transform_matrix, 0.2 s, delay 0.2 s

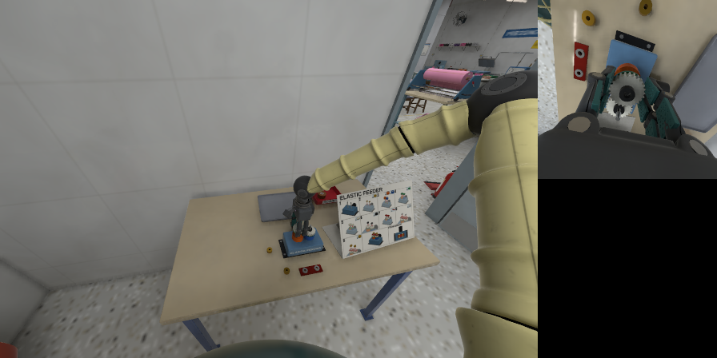R 651 -156 143, 0 0 -100, 99 16 0, 48. Camera 137 -4 785, 81 -3 -59, -4 -100 0
matrix: -0.160 0.987 0.005 0.651 0.987 0.160 -0.001 -0.156 -0.002 0.004 -1.000 0.143; gripper: 0.048

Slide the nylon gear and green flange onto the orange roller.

matrix: -0.159 0.987 0.003 0.651 0.987 0.159 -0.002 -0.156 -0.003 0.003 -1.000 0.118; gripper: 0.030
